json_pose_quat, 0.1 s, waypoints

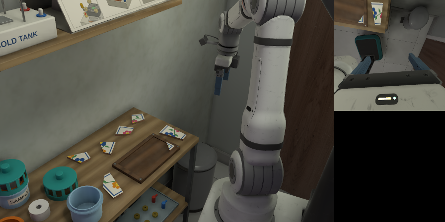R 246 -398 1064, 0 0 -100, 0 -100 0, 110. Camera 61 656 1643, 29 -78 -56, -93 -37 5
{"arm": {"position": [0.246, -0.398, 1.064], "rotation": [0.000, 1.000, 0.000, 0.000], "gripper": 0.110}}

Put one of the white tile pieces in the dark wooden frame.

{"arm": {"position": [0.246, -0.398, 1.063]}}
